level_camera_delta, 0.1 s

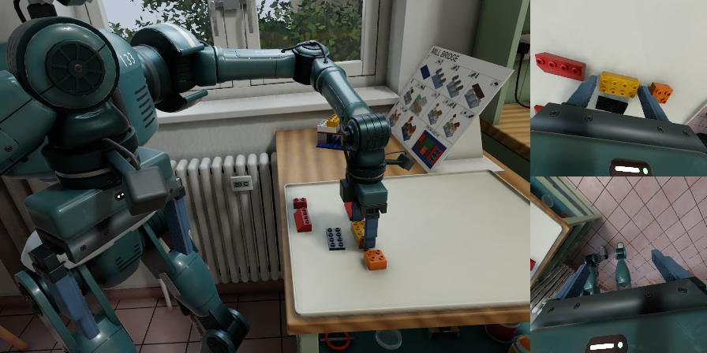R -148 239 253, 0 100 0, -53 0 -85, 110. L 161 435 557, 1 100 1, 5 0 -100, 74. Base. Camera 1315, -4 47 88, 100 9 0

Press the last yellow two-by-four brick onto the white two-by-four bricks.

R500500500 L500505500500500500500 B500500500
